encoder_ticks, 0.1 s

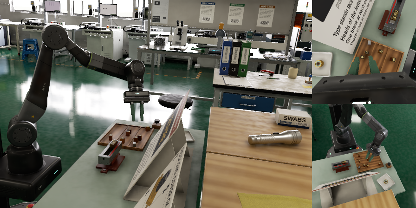R joints -33 27 82 -29 77 105, 546 123 107, 21 -43 -88, -90 -44 0, 26. Torso joints 255. Camera 833 -1041 577, -17 93 -32, 98 19 6
1672,2359,2980,1718,2919,3248,26,255

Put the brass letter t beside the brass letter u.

1621,2393,2931,1716,2918,3216,26,255
